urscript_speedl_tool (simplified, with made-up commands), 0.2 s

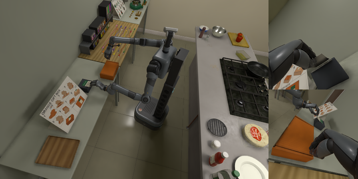R -219 1180 1400, -4 99 -9, -46 -10 -88, 0, tips 16 41 123, 24 52 125, 6 52 124, -13 52 121. L -350 1196 1004, -89 41 20, 39 91 -9, 0, tips 17 -42 122, 24 -54 124, 6 -54 125, -13 -49 120. Base. Camera 2161, 6 78 62, 100 -7 0

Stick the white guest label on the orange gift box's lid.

right: speedl(in_tool([0.000, 0.000, 0.000, 0.00, 0.00, 0.00]), a=5)
right: rq_move(255)
right: set_thumb([0.000, 0.000, 0.000])
right: set_index([0.000, 0.000, 0.000])
right: set_middle([0.000, 0.000, 0.000])
right: set_ring([0.000, 0.000, 0.000])
left: speedl(in_tool([0.004, -0.123, -0.098, 0.00, 0.00, 0.00]), a=5)
left: rq_move(255)
left: set_thumb([0.000, 0.000, 0.000])
left: set_index([0.000, 0.000, 0.000])
left: set_middle([0.000, 0.000, 0.000])
left: set_ring([0.000, 0.000, 0.000])
set_base([0.000, 0.000, 0.00])
